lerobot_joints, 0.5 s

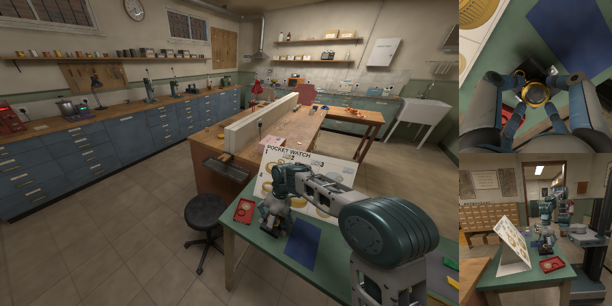R joints -3 -50 20 96 0 64 -133, 462 329 54, 0 0 -100, -99 -12 0, 61, tips 0 -40 157, 40 0 157, 0 40 157, -40 0 157. Torso joints 544. Base. Camera 11 219 658, 67 53 -52, 62 -78 0
{"j1.pos": -3.4, "j2.pos": -50.1, "j3.pos": 20.1, "j4.pos": 95.9, "j5.pos": 0.1, "j6.pos": 64.0, "j7.pos": -133.3, "grip.pos": 38, "thumb_x.pos": 0.0, "thumb_y.pos": -40.3, "thumb_z.pos": 156.9, "index_x.pos": 40.2, "index_y.pos": 0.0, "index_z.pos": 157.2, "middle_x.pos": 0.0, "middle_y.pos": 39.8, "middle_z.pos": 157.3, "ring_x.pos": -40.0, "ring_y.pos": 0.0, "ring_z.pos": 157.1, "t1.pos": 543.5, "forward.pos": 0.0, "left.pos": 0.0, "turn_left.pos": 0.0}

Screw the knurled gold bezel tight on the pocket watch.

{"j1.pos": -1.9, "j2.pos": -52.0, "j3.pos": 20.7, "j4.pos": 95.1, "j5.pos": 0.1, "j6.pos": 64.0, "j7.pos": -153.6, "grip.pos": 24, "thumb_x.pos": 0.0, "thumb_y.pos": -33.8, "thumb_z.pos": 156.9, "index_x.pos": 31.2, "index_y.pos": 0.0, "index_z.pos": 155.5, "middle_x.pos": 0.0, "middle_y.pos": 30.9, "middle_z.pos": 155.7, "ring_x.pos": -31.9, "ring_y.pos": 0.0, "ring_z.pos": 155.4, "t1.pos": 543.5, "forward.pos": 0.0, "left.pos": 0.0, "turn_left.pos": 0.0}
